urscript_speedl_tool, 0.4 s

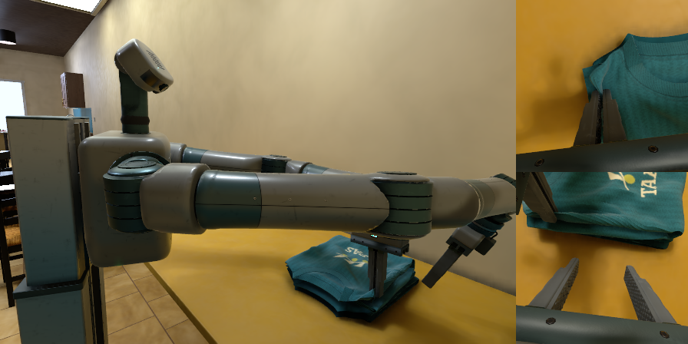R 464 376 652, -26 92 30, 75 0 66, 72. L 319 422 652, 5 100 -6, -65 7 75, 4. Base. Camera 1293, 1 18 98, 100 -3 0

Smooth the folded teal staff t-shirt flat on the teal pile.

speedl(in_tool([0.000, 0.000, 0.000, 0.00, 0.00, 0.00]), a=5) # right
rq_move(112) # right
speedl(in_tool([-0.004, 0.009, -0.031, 0.15, 0.04, 0.02]), a=5) # left
rq_move(243) # left
set_base([0.000, 0.000, 0.000])
